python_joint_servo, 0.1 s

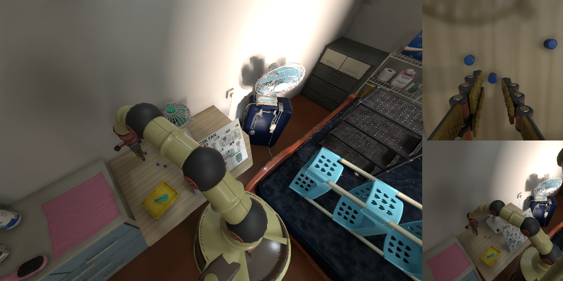R joints -13 46 25 64 0 44 101, 724 155 55, 0 0 -100, -100 -2 0, 27. Torso joints 244. Base. Camera 37 147 965, 44 -37 -81, -64 -77 1
arm.servo_j([-0.219, 0.800, 0.444, 1.123, 0.001, 0.768, 1.770])
arm.gripper.move(0.027)
torso.move(0.244)
base.move(0.000, 0.000, 0.000)

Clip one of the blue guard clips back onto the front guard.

arm.servo_j([-0.220, 0.829, 0.449, 1.109, 0.001, 0.749, 1.771])
